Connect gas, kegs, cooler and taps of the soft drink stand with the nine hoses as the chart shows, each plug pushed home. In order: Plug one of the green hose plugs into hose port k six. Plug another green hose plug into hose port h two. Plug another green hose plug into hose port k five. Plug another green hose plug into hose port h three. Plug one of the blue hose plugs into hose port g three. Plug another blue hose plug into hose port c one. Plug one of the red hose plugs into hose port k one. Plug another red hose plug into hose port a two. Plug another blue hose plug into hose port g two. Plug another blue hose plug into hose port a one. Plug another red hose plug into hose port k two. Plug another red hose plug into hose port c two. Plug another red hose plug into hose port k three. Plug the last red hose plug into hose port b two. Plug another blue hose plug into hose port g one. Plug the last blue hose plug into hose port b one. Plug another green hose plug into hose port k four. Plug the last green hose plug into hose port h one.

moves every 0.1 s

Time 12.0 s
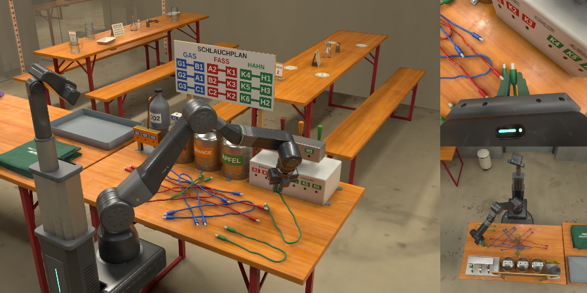C526 R557755666491589545599501517014e481659627

R531494471499532499500
R535500475501532498500
R538505481502531498500
R542512492503529498500
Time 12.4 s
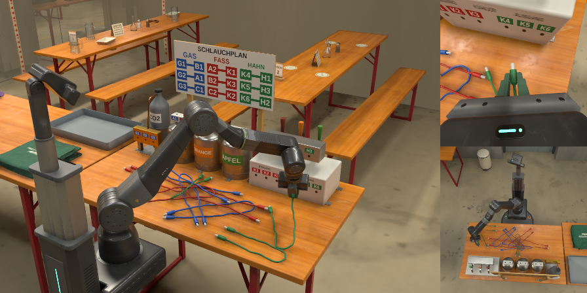C526 R573757656514588546596500471014e483658622

R543516505504527498500
R537518517504520498500
R530515525503512499500
R520510525501505499500
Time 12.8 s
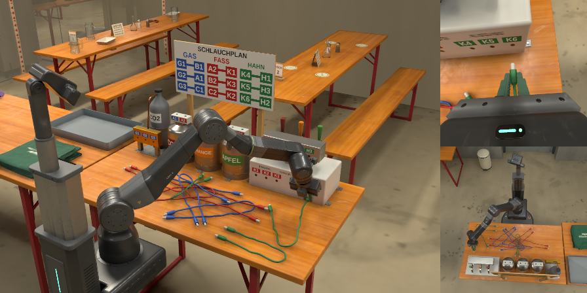C526 R587763662526586545586501449014e490668626

R512505519
R505500510
hold
hold
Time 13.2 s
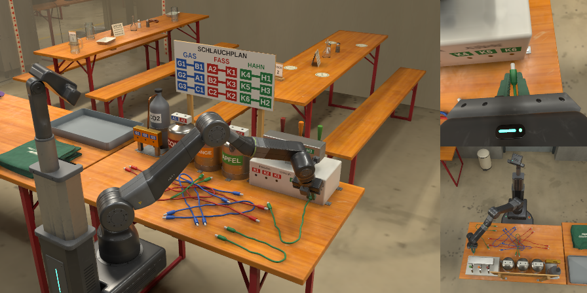C526 R591765667527585544585500448014e492672629

hold
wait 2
R501500504
R504500509
R505500510
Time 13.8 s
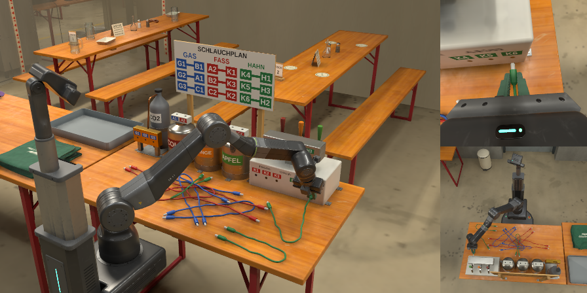C526 R592765670527585544585500448014e493673630

R505499509501500499500
R504498507
R503499507
R503499507501500499500
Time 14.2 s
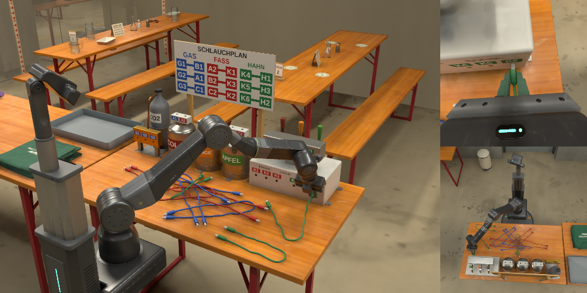C526 R594765672528585545585500448014e494675631

R503499508
R504500508
R504500509501500499500
R505499510
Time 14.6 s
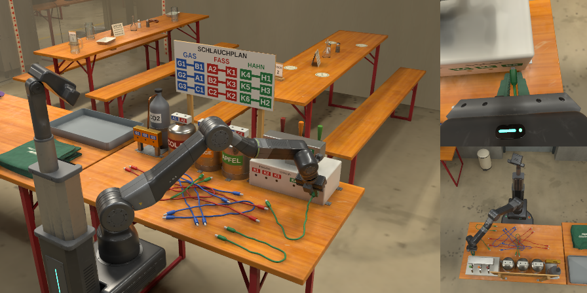C526 R595765674527585545585500448014e495677632

R506499512
R507499513
R506500512
R506500512
